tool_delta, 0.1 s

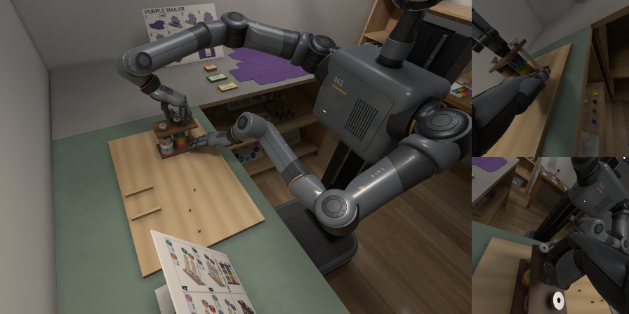R -178 519 693, 0 100 0, 100 0 5, 20, tips 16 28 124, 25 65 125, 6 64 125, -13 40 66. L -33 655 661, -6 100 2, 94 6 -34, 28, tips 58 -103 74, 33 -143 96, 6 -153 101, -22 -144 97. Base. Camera 660, 4 71 70, 100 -5 0

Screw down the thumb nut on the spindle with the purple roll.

R500498501500500524498t500498500i500500499m500495500r500500500 L498503511493501499485t500500500i500499500m500518516r500500500 B500500500
